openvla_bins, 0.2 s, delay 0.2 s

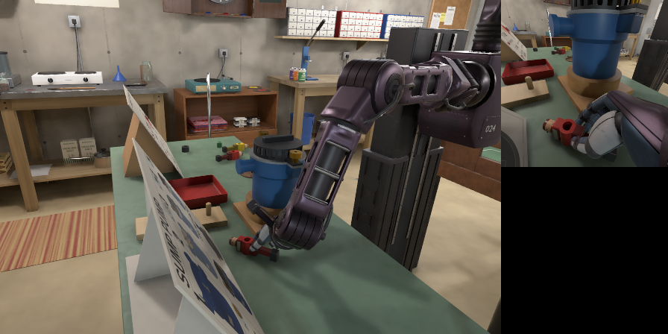R 14 167 707, -57 63 53, 43 -32 84, 13, tips 13 24 104, 21 49 106, 5 49 106, -8 34 53, -18 33 48. Base. Camera 1245, 3 -93 -37

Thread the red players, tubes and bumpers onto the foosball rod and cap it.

125 102 108 128 117 123 1 128 128 128 128 128 128 128 128 128 128 128 127 128 128 127 128 128 128
